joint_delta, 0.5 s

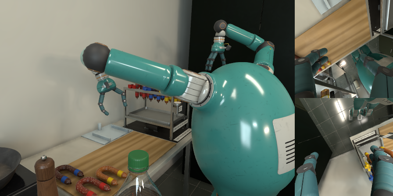R joints 122 91 -65 115 127 -111 -30, 329 -278 403, 0 0 -100, 0 100 0, 126, tips 0 -75 146, 12 74 147, -12 74 147. L joints 112 94 -99 98 -52 89 -79, 396 356 227, -25 -28 -93, -15 -93 33, 81, tips 0 49 145, 12 -49 147, -12 -48 146. Torso joints 461. Base. Camera -476 757 504, 81 -54 -23, -55 -83 1

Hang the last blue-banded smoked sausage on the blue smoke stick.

R496499498500498502499500i500500500 L422494428365446556456501t500500500i500499500m500499500 T501
